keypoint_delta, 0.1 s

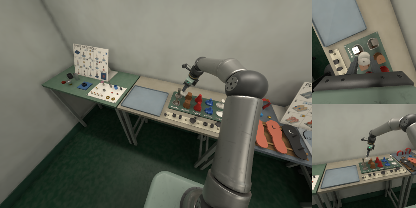R 214 546 638, -22 96 17, 61 0 79, 34. Base. Camera 706, 0 75 66, 100 0 0

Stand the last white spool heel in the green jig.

R556501477520500523476500470 B500500500
